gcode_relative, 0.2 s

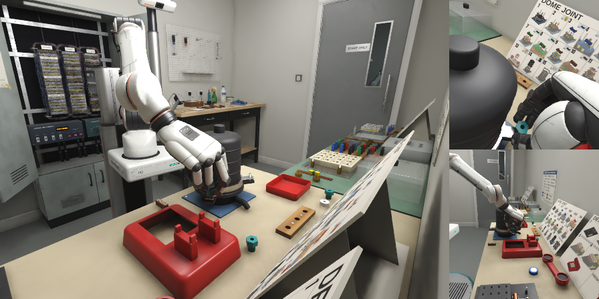R 659 -33 90, -10 23 -97, 93 38 -1, 16, tips 22 48 176, 34 85 178, 9 87 178, -14 57 88, -30 56 80. Base. Camera 1123 -361 361, -74 61 -29, 63 77 1

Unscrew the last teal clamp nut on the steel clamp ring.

G91 G1 X1.1 Y0.0 Z-0.2 A0.4 B0.0 C19.4 S1.1
M100 (ring) 0.1 1.0 -2.0
M100 (little) -0.9 0.4 -0.9
